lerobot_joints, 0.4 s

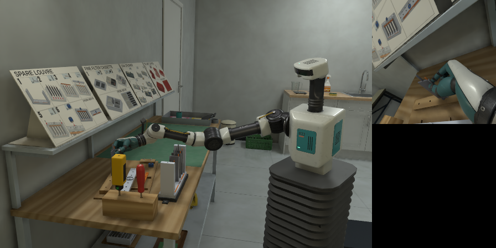R joints 65 45 41 63 -37 39, 709 -636 126, 83 46 -31, 49 -87 0, 0, tips 15 39 124, 17 53 125, 6 44 70, -10 40 62, -21 39 56. Torso joints 224. Base. Camera 1362 501 580, -68 -69 -23, -72 70 2
{"j1.pos": 65.5, "j2.pos": 44.5, "j3.pos": 41.0, "j4.pos": 63.3, "j5.pos": -37.5, "j6.pos": 38.9, "grip.pos": 0, "thumb_x.pos": 15.3, "thumb_y.pos": 38.9, "thumb_z.pos": 123.8, "index_x.pos": 16.7, "index_y.pos": 52.5, "index_z.pos": 125.2, "middle_x.pos": 6.3, "middle_y.pos": 43.9, "middle_z.pos": 69.8, "ring_x.pos": -9.6, "ring_y.pos": 40.3, "ring_z.pos": 61.7, "little_x.pos": -20.6, "little_y.pos": 39.2, "little_z.pos": 55.9, "t1.pos": 224.3, "forward.pos": 0.0, "left.pos": 0.0, "turn_left.pos": 0.0}

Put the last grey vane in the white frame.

{"j1.pos": 65.8, "j2.pos": 44.6, "j3.pos": 41.4, "j4.pos": 62.6, "j5.pos": -37.9, "j6.pos": 39.6, "grip.pos": 0, "thumb_x.pos": 19.0, "thumb_y.pos": 64.9, "thumb_z.pos": 111.8, "index_x.pos": 21.8, "index_y.pos": 27.1, "index_z.pos": 111.7, "middle_x.pos": 6.3, "middle_y.pos": 43.9, "middle_z.pos": 65.4, "ring_x.pos": -9.5, "ring_y.pos": 40.7, "ring_z.pos": 57.5, "little_x.pos": -20.8, "little_y.pos": 39.7, "little_z.pos": 52.9, "t1.pos": 224.3, "forward.pos": 0.1, "left.pos": 0.0, "turn_left.pos": 0.0}
